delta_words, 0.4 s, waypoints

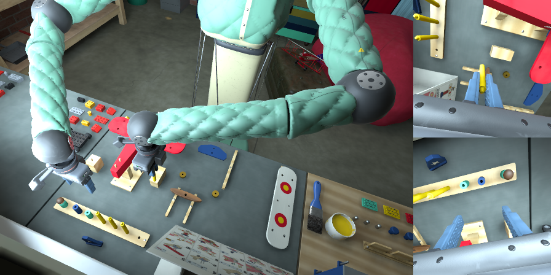R -349 721 345, 0 100 -2, -94 1 35, 73. L -115 664 377, 0 100 0, 34 1 94, 11. Base. Camera 854, 7 78 62, 100 -9 0

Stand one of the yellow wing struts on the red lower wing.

R left 27 down 48 near 47 tipaway 1 L right 31 down 1 away 125 tipaway 0 close 11 B500500500
